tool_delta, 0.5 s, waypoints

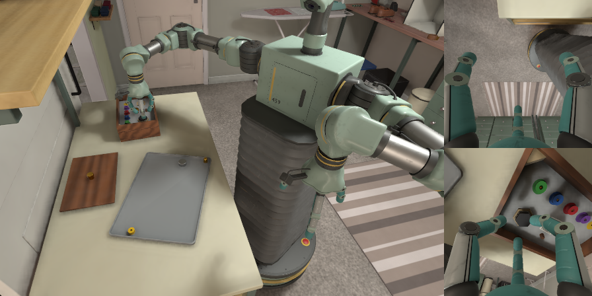R -332 652 970, 0 100 0, -30 0 95, 47, tips 0 -31 147, 27 16 147, -27 16 147. L 233 524 391, 0 100 0, -69 0 72, 142, tips 0 82 147, 71 -41 147, -71 -41 147. Base. Camera 764, 2 66 75, 100 -3 0

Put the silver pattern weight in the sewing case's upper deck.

R419317482500500517501t500500500i500500500m500500500 L500499500500500500500 B500500500
